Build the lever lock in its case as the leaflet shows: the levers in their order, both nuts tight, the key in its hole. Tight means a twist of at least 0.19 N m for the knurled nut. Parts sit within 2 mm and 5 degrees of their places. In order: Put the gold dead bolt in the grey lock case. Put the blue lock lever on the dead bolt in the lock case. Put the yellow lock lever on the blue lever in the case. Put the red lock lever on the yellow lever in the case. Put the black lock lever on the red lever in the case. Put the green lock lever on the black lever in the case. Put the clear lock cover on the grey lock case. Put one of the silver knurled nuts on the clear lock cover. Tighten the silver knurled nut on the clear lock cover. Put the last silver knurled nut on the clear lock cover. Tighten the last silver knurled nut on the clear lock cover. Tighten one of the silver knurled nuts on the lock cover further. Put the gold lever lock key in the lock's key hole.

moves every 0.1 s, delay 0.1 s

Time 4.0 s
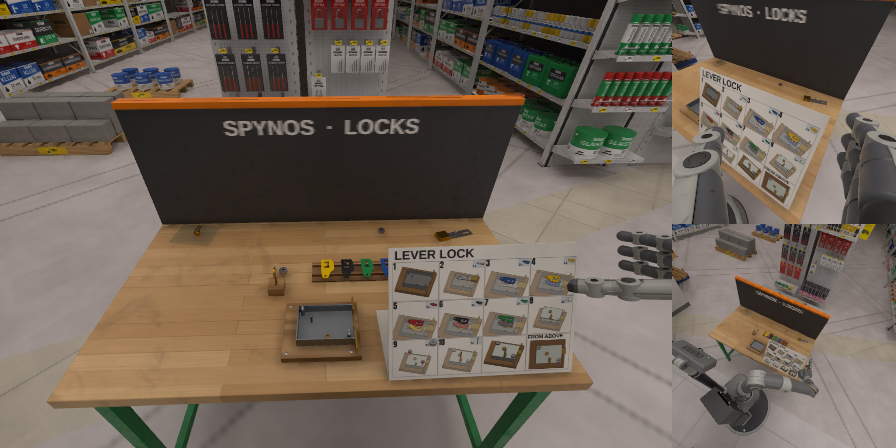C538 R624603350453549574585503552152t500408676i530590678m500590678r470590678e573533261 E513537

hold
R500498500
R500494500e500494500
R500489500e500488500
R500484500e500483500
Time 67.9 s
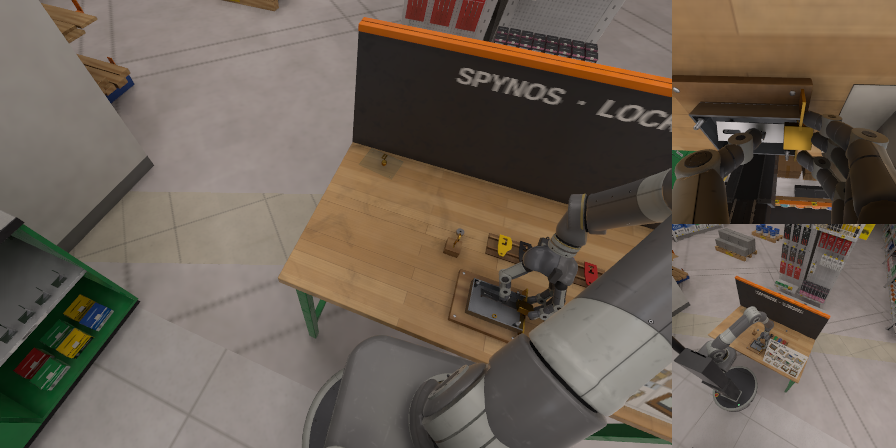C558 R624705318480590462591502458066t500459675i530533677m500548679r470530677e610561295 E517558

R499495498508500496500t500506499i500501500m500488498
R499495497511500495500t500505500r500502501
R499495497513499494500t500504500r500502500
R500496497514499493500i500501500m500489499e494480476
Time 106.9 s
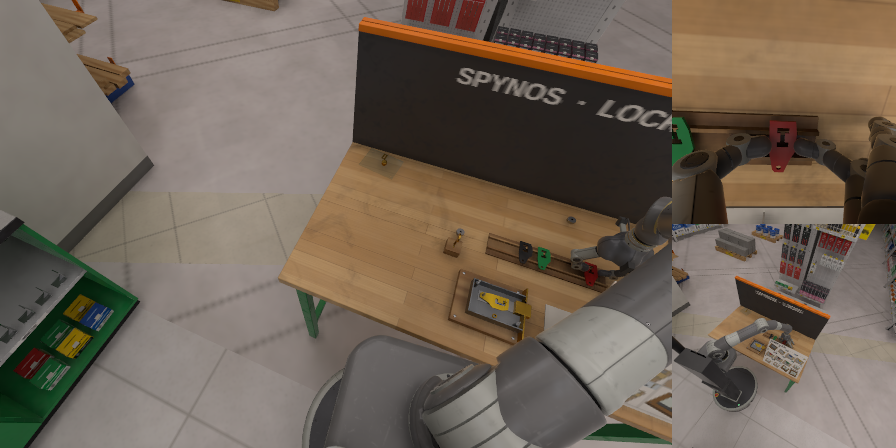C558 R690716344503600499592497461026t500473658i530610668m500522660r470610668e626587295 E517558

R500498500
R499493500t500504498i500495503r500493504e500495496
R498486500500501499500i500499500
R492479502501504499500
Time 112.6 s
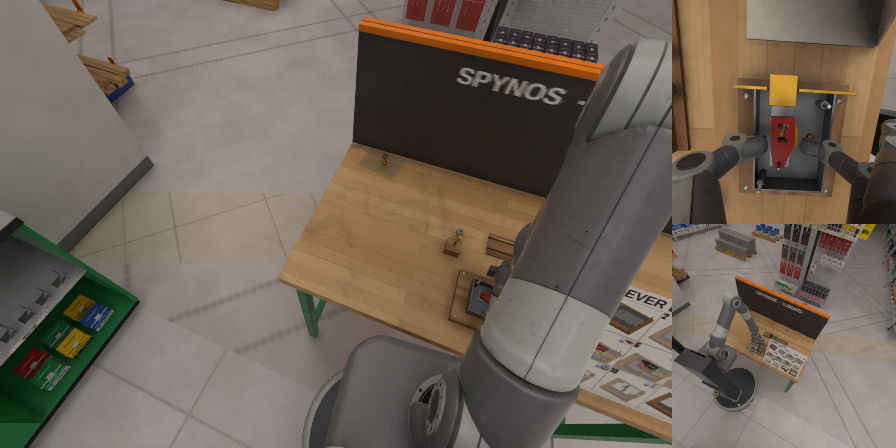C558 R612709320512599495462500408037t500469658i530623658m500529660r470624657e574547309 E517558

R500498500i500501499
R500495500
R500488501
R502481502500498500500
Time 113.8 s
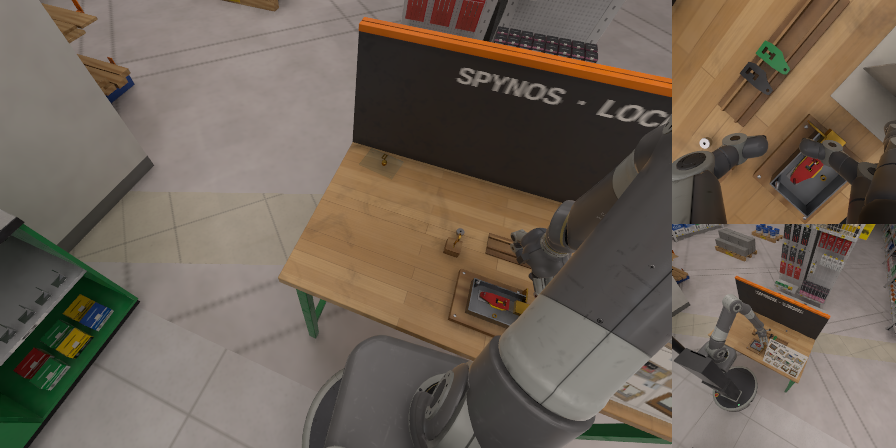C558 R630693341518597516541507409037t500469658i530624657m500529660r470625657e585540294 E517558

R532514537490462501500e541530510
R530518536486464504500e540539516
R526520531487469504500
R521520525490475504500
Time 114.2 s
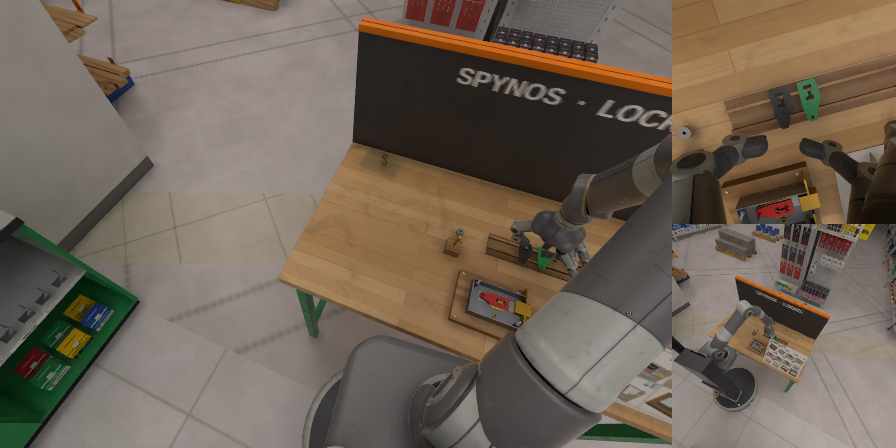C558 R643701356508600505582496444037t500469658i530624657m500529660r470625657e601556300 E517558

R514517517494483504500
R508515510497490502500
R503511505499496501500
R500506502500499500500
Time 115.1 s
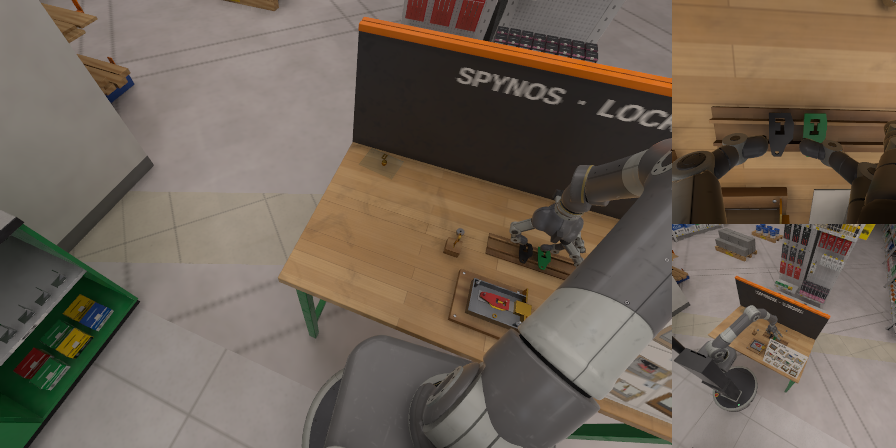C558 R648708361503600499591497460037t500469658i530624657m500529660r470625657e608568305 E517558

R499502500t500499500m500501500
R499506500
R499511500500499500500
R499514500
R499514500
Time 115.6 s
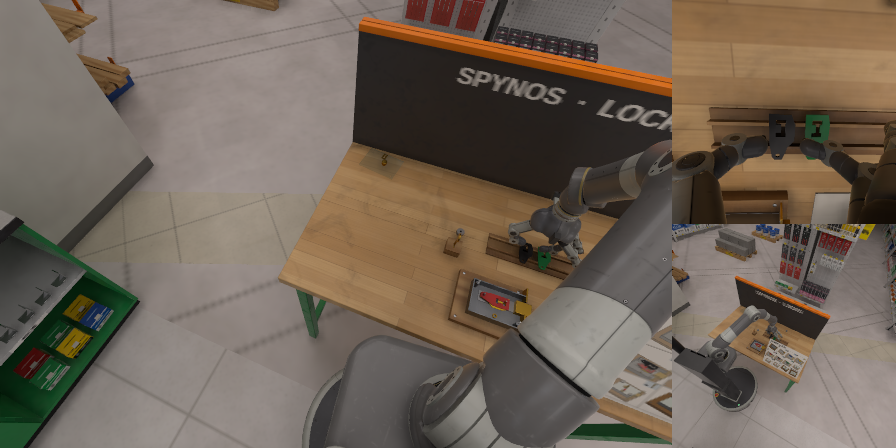C558 R647712361503600499592497460038t500468658i530624657m500530660r470625657e608570306 E517558

R500511500
R500507500
R500504500
hold
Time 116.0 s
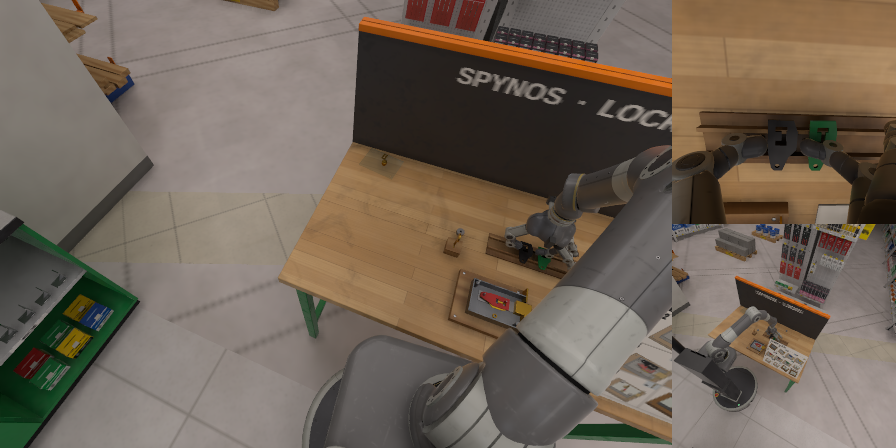C558 R647716361503600499592497460039t500468658i530624657m500530660r470625657e609573308 E517558

hold
hold
Rt500506500m500496501
hold
Rm500495500
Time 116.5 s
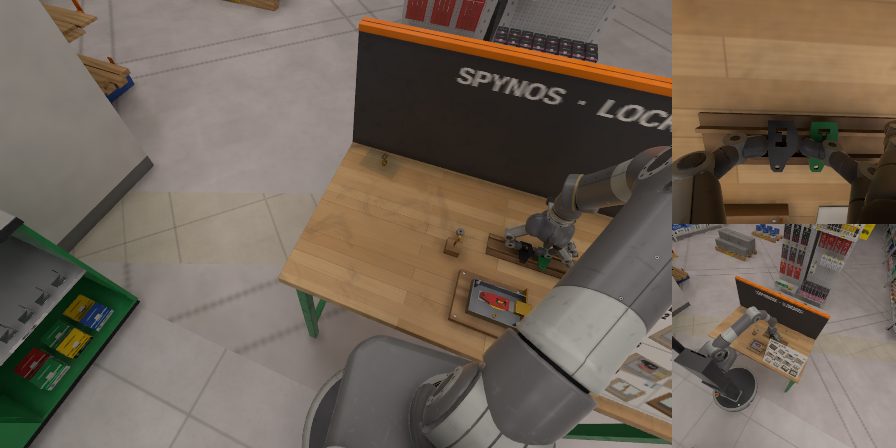C558 R647716361503600499592497460032t500471658i530624657m500527660r470625657e609573308 E517558

Rt500498500m500495500
Rt500498500m500499500
Rt500500498i500498502m500497498r500498502
Rt500502498i500493506m500496497r500493506
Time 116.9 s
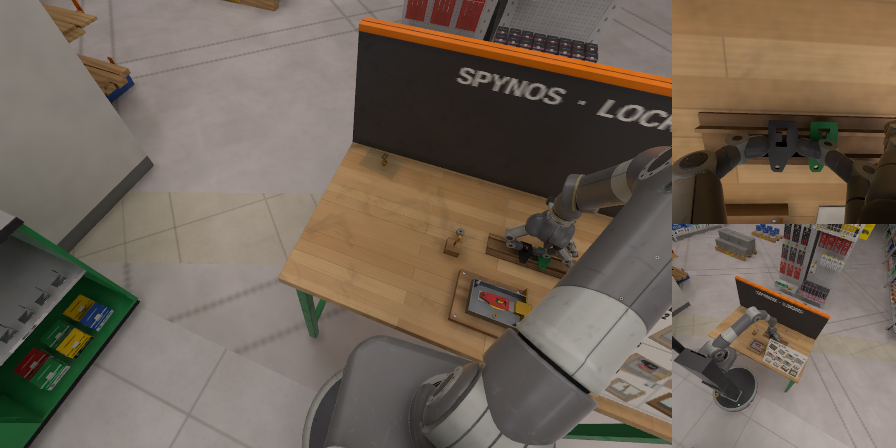C558 R647716361503600499592497460030t500471658i530624657m500524660r470624657e609573308 E517558

Rt500504499i500493506m500495498r500493506
Ri500492506r500492506
Ri500492506r500492506
Ri500492506r500492506
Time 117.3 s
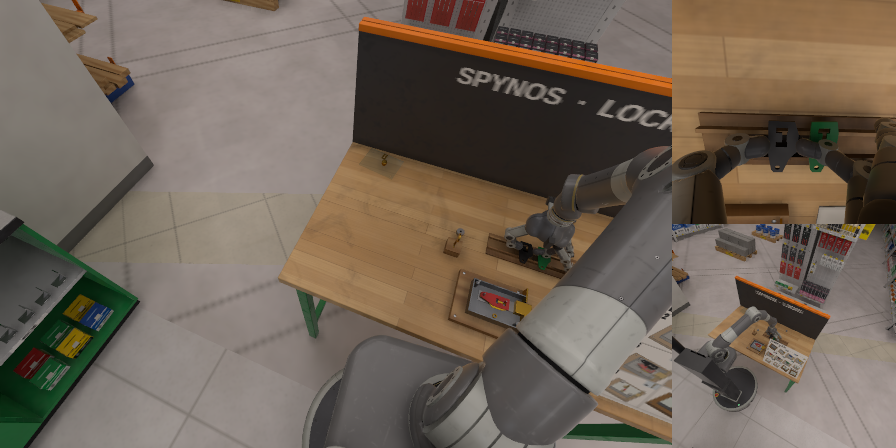C558 R647716361503600499592497460030t500471658i530615665m500525660r470615665e609573308 E517558

Ri500492505r500492505
Ri500492505r500492505
Ri500492504r500492505
R499500500i500493504r500492505
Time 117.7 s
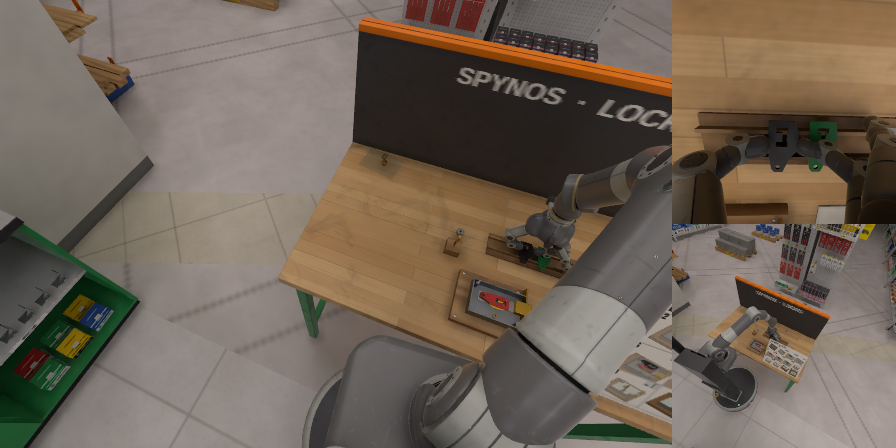C558 R647716361504600499592496460030t500472658i530605671m500525660r470611667e609573308 E517558

R499498500
R499493499r500492505
R498486498501501500500
R496479494503506499500r500495503
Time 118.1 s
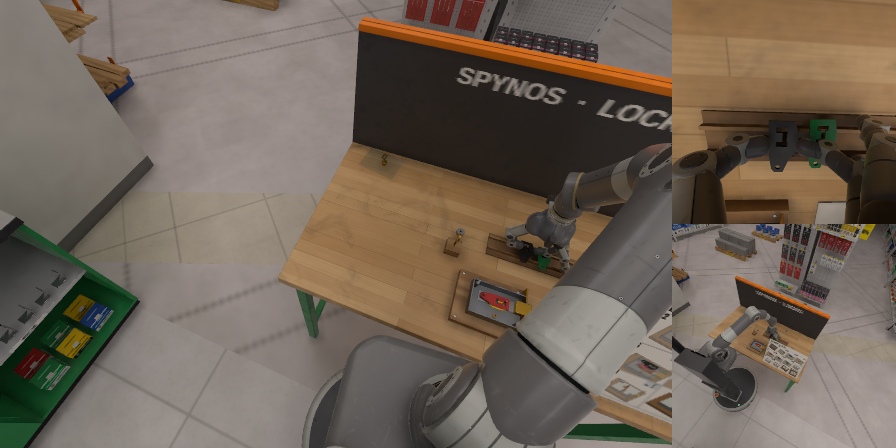C558 R647713361504600499592496460030t500472658i530601674m500525660r470604672e608570307 E517558

R491473488505512498500
R485470481508519497500
R478470474511526496500
R473474468512532496500
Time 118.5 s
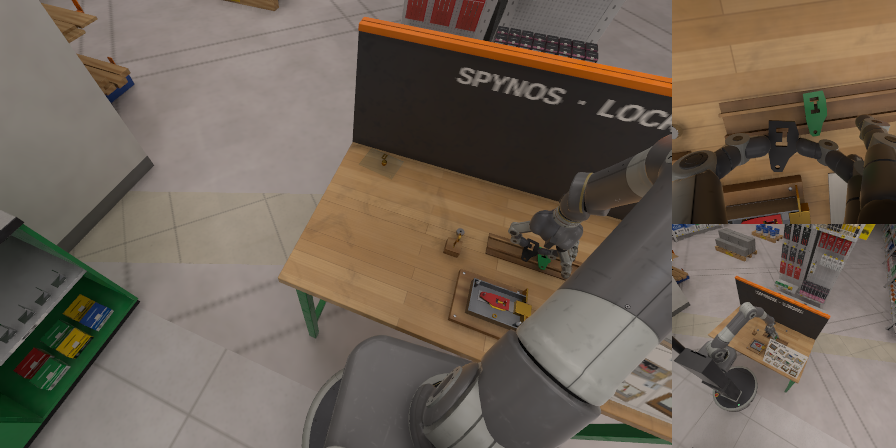C558 R640701353510599509576498436030t500472658i530600674m500525660r470601674e598553299 E517558

R470479465513535498500
R470486464511536500500
R470494463507537503500
R470502465501537505500
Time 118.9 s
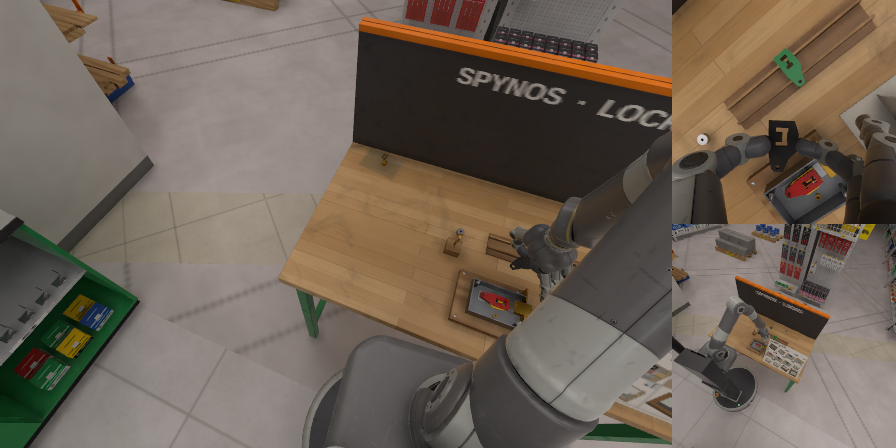C558 R627694338518597517531511406030t500472658i530600674m500525660r470601674e583539293 E517558

R470510466496538507500
R472515470494535507500e478505522
R476519473493531506500e483510525
R483518479493524504500e487512524
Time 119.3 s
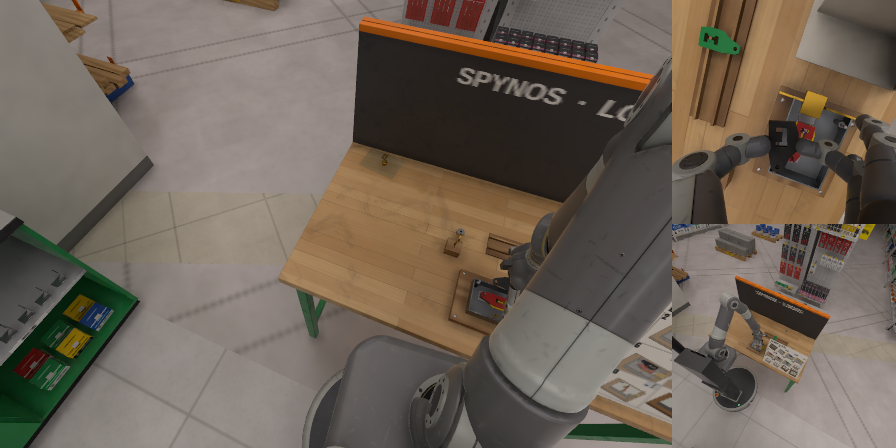C558 R615700324514599502477506403030t500472658i530600674m500525660r470601674e573540301 E517558

R488516486495516502500e492512520
R493512492497508501500e496509514
R497508497498503500500e500506508
R499504499e501503504
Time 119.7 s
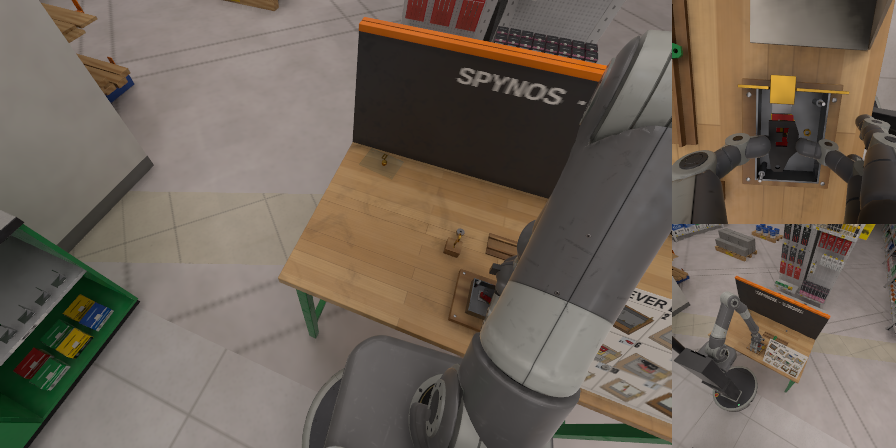C558 R612705319512599495461500408030t500472658i530600674m500525660r470601674e572544307 E517558

Re501501501
hold
hold
hold
hold
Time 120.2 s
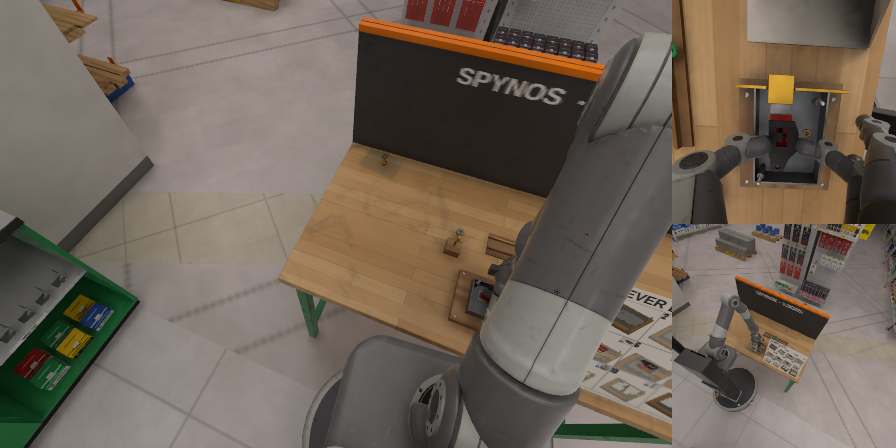C558 R611706319513599495462500408030t500472658i530600674m500525660r470601674e572545307 E517558

R500501500
R501502500501500501500
R501503500
R501504500500499501500
R500504501500499501500
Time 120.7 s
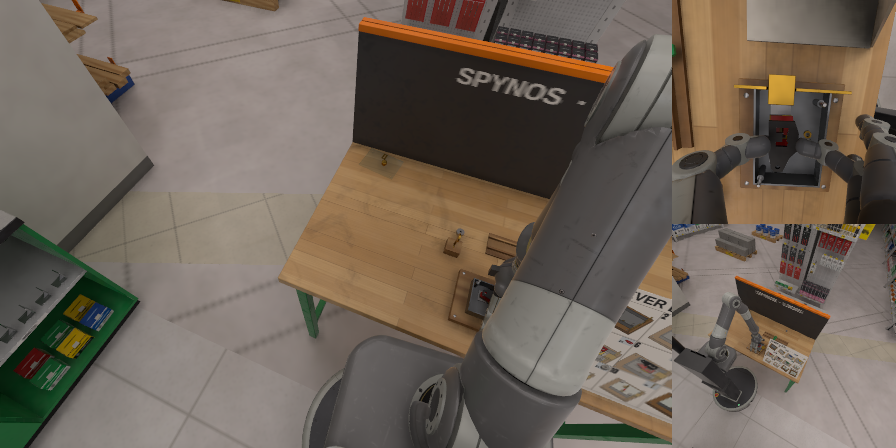C558 R612707319511599495462500407030t500472658i530600674m500525660r470601674e574545307 E517558

R500505501
R500504500
R500502500
hold
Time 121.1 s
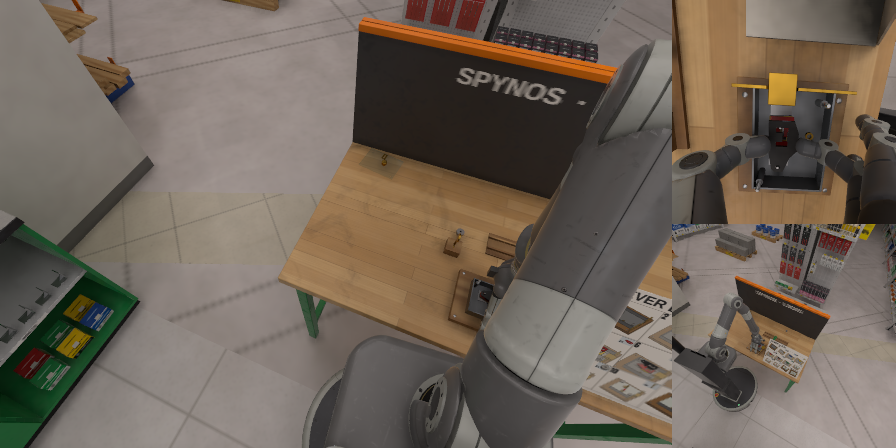C558 R612709320511599496462500407030t500472658i530600674m500525660r470601674e576547308 E517558

R500500500
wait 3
Rt500502499m500497499
Rt500501500m500499500
Rt500498500m500502500
Rt500497500m500503500
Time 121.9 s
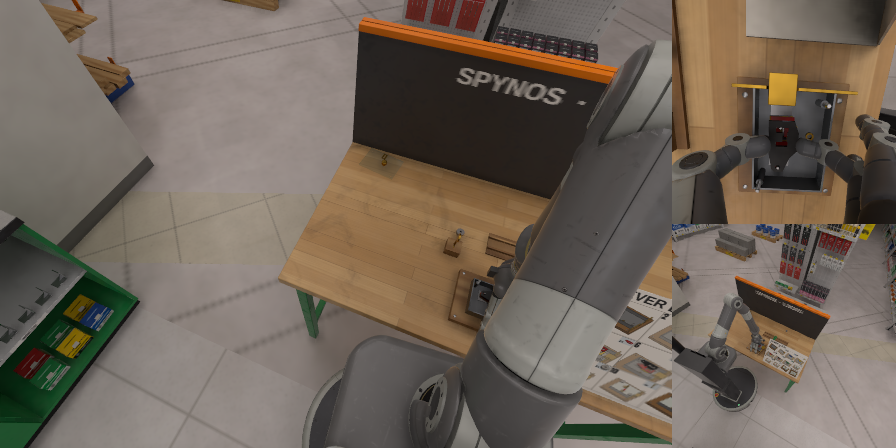C558 R612709320511599496462500407030t500472658i530600674m500525660r470601674e576547308 E517558

Rt500495500i500503498m500505500r500503498
Rt500497500i500513492m500504500r500513492
Ri500518488r500516490
Ri500515490r500515490
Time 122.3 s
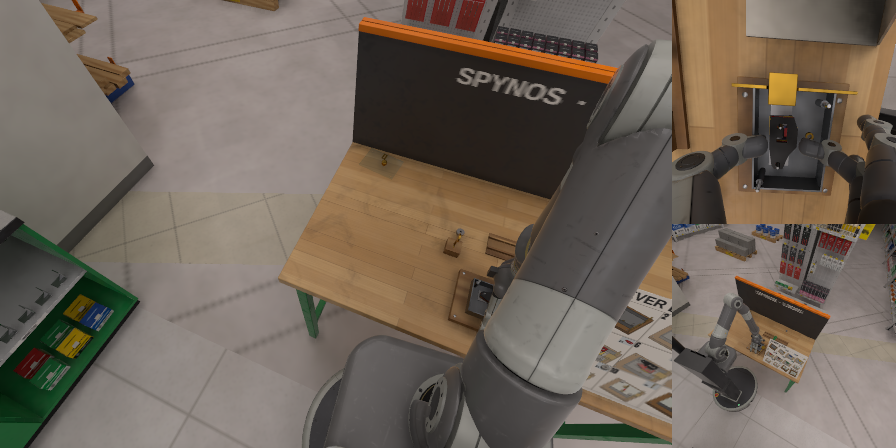C558 R612709320511599496462500407038t500468658i530608669m500529660r470609669e576547308 E517558

hold
Rr500503497
Rr500501499
hold
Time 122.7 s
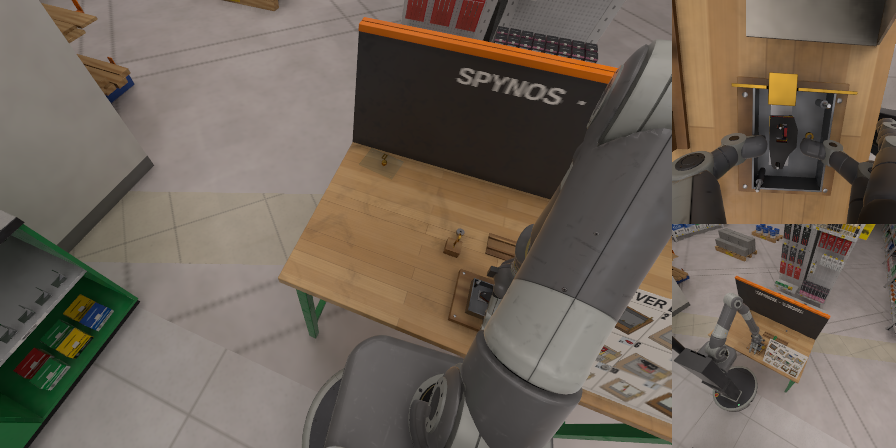C558 R612709320511599496462500407039t500468658i530619662m500530660r470619662e576547308 E517558

hold
R500498500
R500495500
R501487500500499500500i500502498r500502499
R503480503501497500500i500504497r500503497
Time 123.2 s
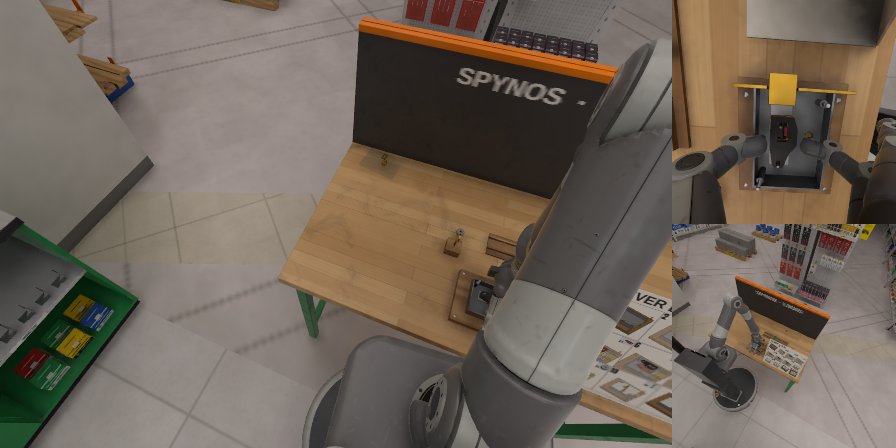C558 R612707320511599496463500407039t500467658i530619661m500530660r470620661e574545306 E517558

R506476509503490499500i500504497r500503497
R512475516504482497500i500503497r500504497
R518479525505473495500
R524485532506466493500i500501499r500504496
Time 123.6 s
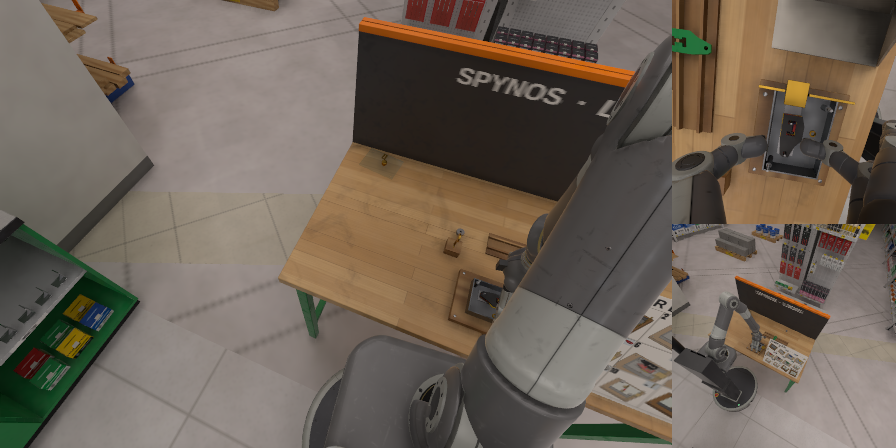C558 R616697325514599503483506402039t500467658i530623658m500530660r470622659e574538298 E517558

R530491535505463492500
R535496534502462492500
R540503532497462495500
R545509529492464498500
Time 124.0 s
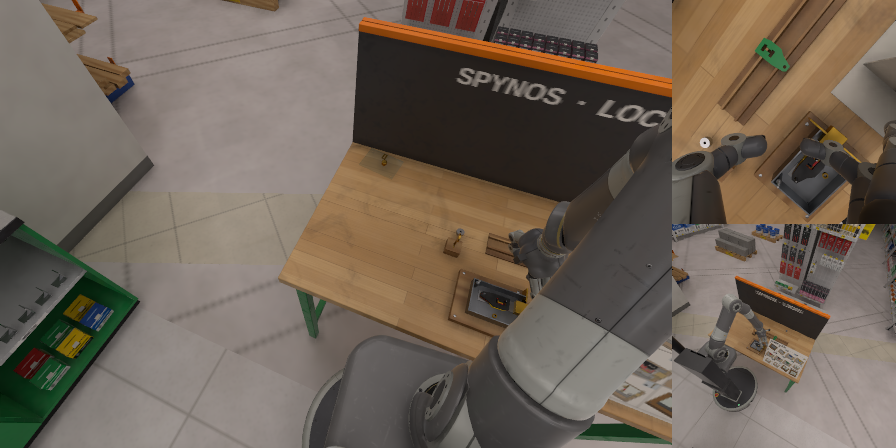C558 R630693340519597517540508409039t500467658i530624657m500530660r470624657e586541294 E517558

R548513525489468502500
R548515522488470504500
R544517519489472505500
R538519517490475505500
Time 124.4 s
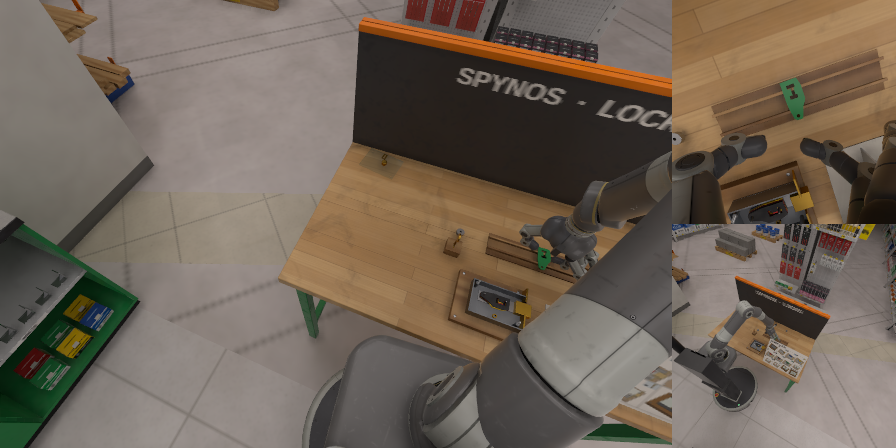C558 R650699351509599507579497438039t500467658i530624657m500530660r470625657e606558297 E517558

R528518513493482504500e527538507
R517516508496489502500
R509511503499495501500
R502507502
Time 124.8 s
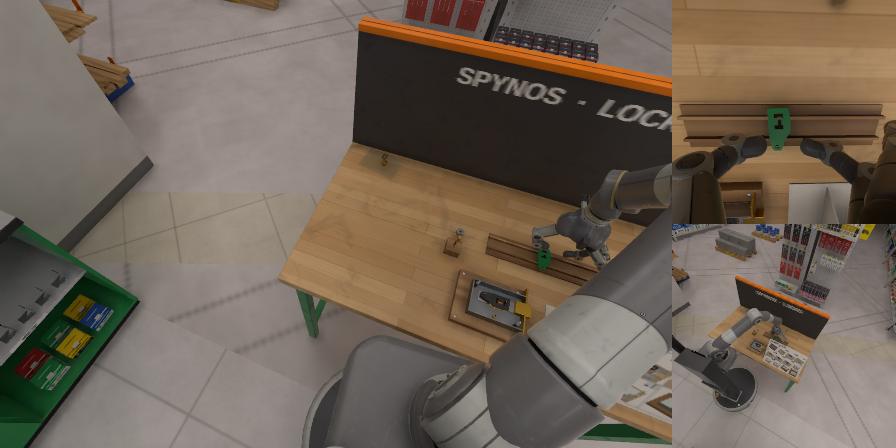C558 R661707355503600498591497460039t500467658i530624657m500530660r470625657e614571300 E517558

R500504501
R500501500500500499500
hold
hold
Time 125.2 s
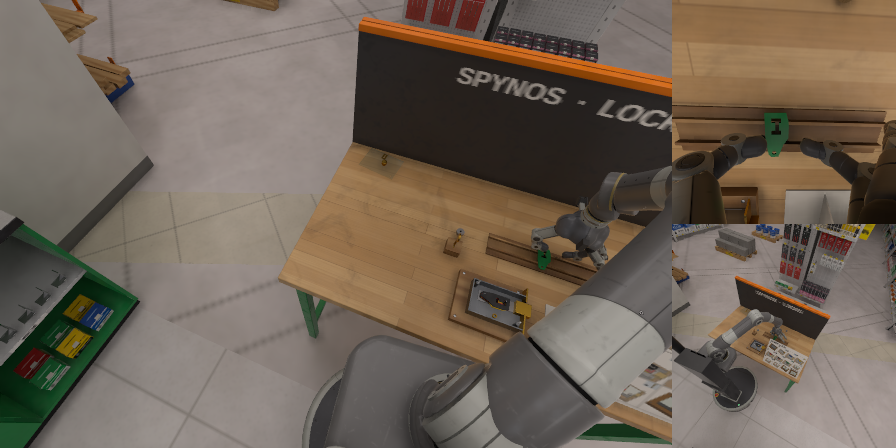C558 R661708355503600499592497460039t500467658i530624657m500530660r470625657e614571300 E517558

hold
R499503501
R497506501500499500500
R496510501500497500500
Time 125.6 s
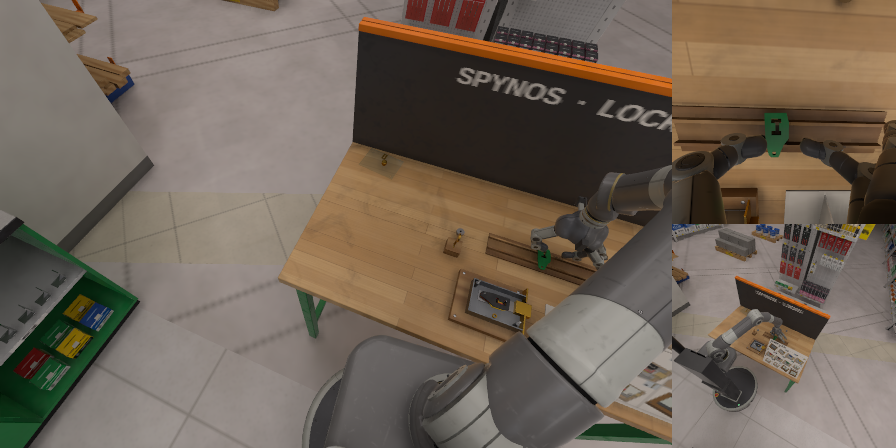C558 R661710356503600499592497460039t500467658i530624657m500530660r470625657e615572301 E517558

R496514502500497500500
R496514502500498500500
R498511501
R499507500
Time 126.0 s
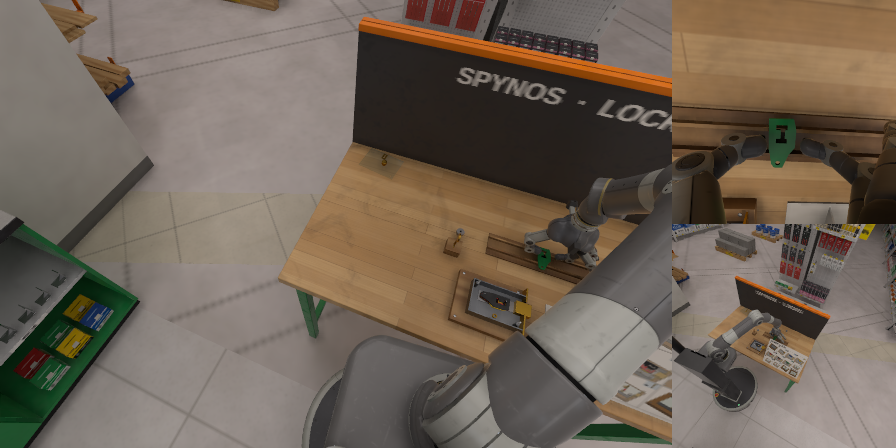C558 R659715356503600499593497464039t500467658i530624657m500530660r470625657e615575302 E517558

R500504499
hold
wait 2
Rt500509500m500495500
Rt500511500
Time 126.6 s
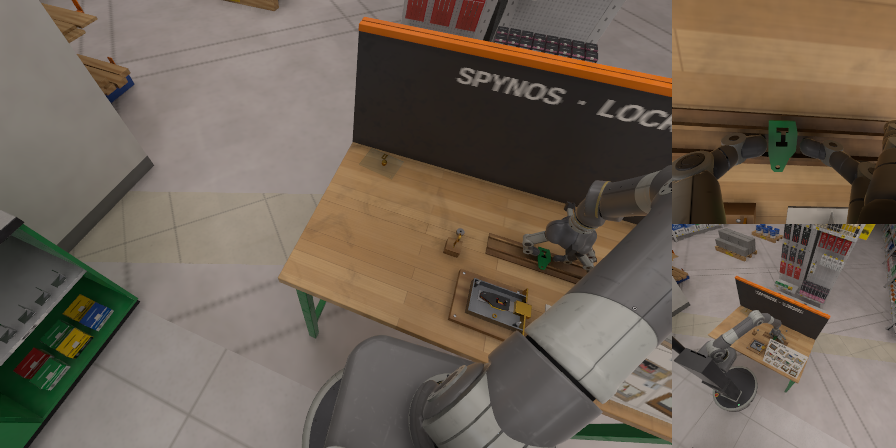C558 R659716356503600499593497463039t500468658i530624657m500530660r470625657e616576303 E517558

Rt500505500m500495500
Rt500497500m500495500
Rt500497499m500497499r500499501
Rt500501498i500494505m500496498r500495505
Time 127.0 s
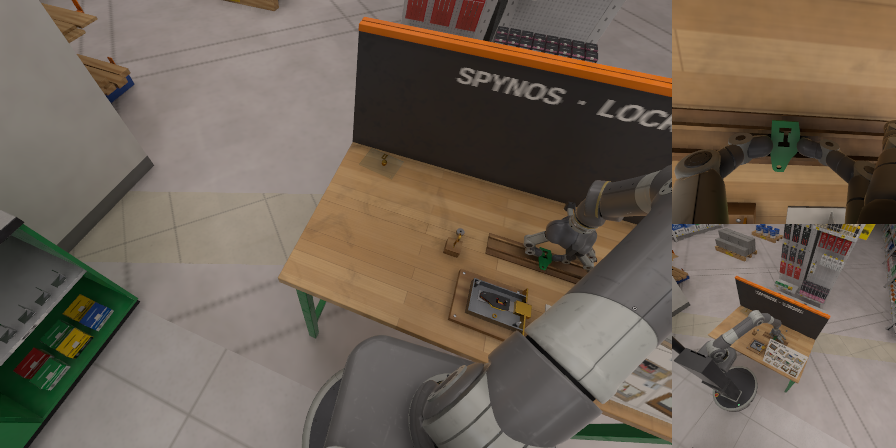C558 R660716356503600499593497463028t500473659i530624657m500524661r470625657e615576303 E517558

Rt500502498i500493506r500493506
Rt500504499i500492506m500495498r500493506
Ri500492506r500492506
Ri500492506r500492506
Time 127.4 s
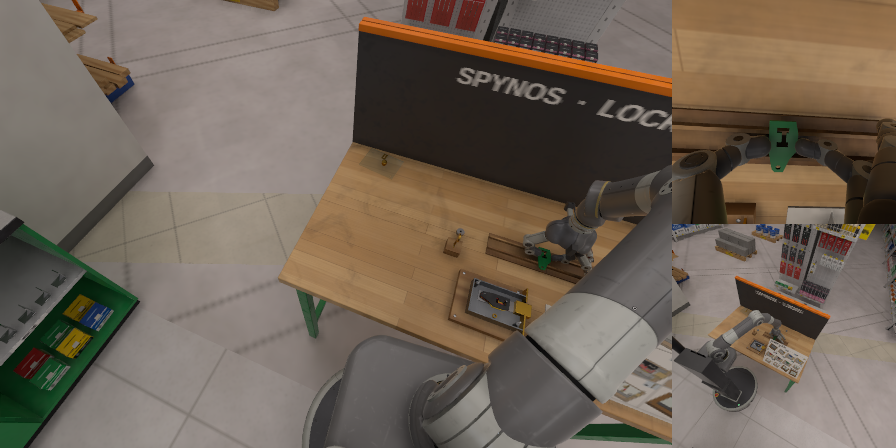C558 R659716356503600499593497463028t500473658i530617663m500524660r470618663e615576303 E517558

R500499500i500492505r500492506
R500497500i500492505r500492505
R498492500501500500500i500492505r500494504
R496485499501501499500i500492504r500495503
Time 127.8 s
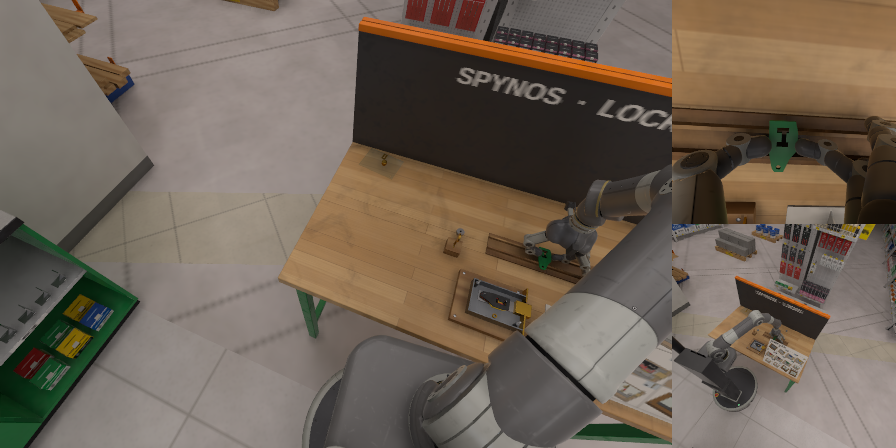C558 R659715356503600499593496464028t500473658i530607670m500524660r470610669e615574302 E517558

R491478495502506498500r500495503
R482472491505513498500
R471471486508519497500
R461473482510526495500r500497501
